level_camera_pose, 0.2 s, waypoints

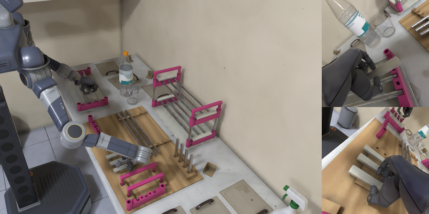R -106 1106 956, -5 99 9, -51 -11 86, 16, tips 17 25 106, 17 69 107, 6 44 75, -10 41 66, -21 39 60. L -373 1035 1460, 9 99 6, -81 11 -57, 9, tips 17 -30 107, 18 -63 108, 6 -45 63, -10 -43 56, -22 -42 51. Base. Camera 1868, 4 61 79, 100 -6 0
R474777489495599509449489586016t500500500i500500500m500500500r500500500l500500500 L407759615509599506419511443009t500500500i500500500m500500500r500500500l500500500 B500500500

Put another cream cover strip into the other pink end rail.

R473777489495599509449490586017r500500499 L402759625508599507430511430000t500496498i501505498l501500500
